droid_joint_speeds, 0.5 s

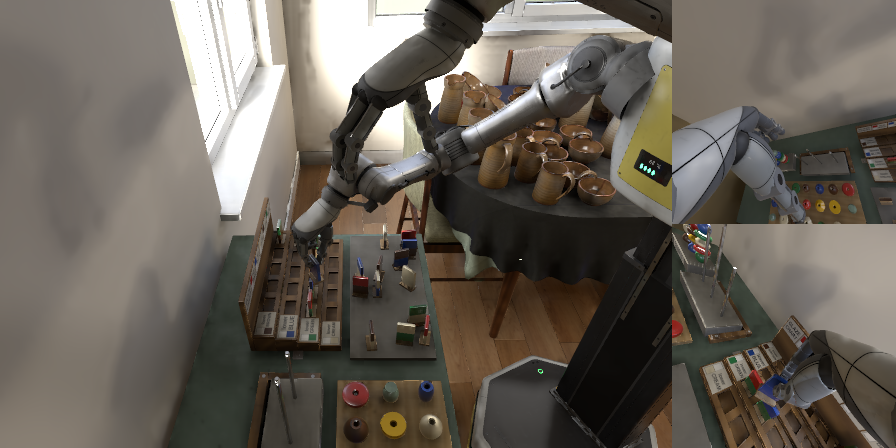R joints 18 41 -16 103 32 -68 22, 658 -376 162, 4 3 -100, 99 10 5, 0, tips 17 42 134, 17 61 135, 7 49 68, -11 47 60. L joints 114 31 -72 71 -100 87 -115, 648 -89 599, 0 0 -100, -100 0 0, 104, tips 9 10 133, 25 -112 135, 6 -113 135, -11 -113 131. Torso joints 865. Base. Camera 898 336 888, -30 -71 -64, -91 41 -3

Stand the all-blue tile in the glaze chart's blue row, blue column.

[0.17, -0.30, 0.03, -0.55, -0.69, -0.06, 0.67, 1.00, 0.000, 0.000, 0.000, 0.000, 0.000, 0.000, 0.000, 0.000, 0.000, 0.000, 0.000, 0.000, 0.00, 0.00, 0.00, 0.01, 0.00, 0.00, 0.01, 0.00, 0.000, 0.000, 0.000, 0.000, 0.000, 0.000, 0.000, 0.000, 0.000, 0.000, 0.000, 0.000, 0.000, 0.000, 0.000, 0.000]
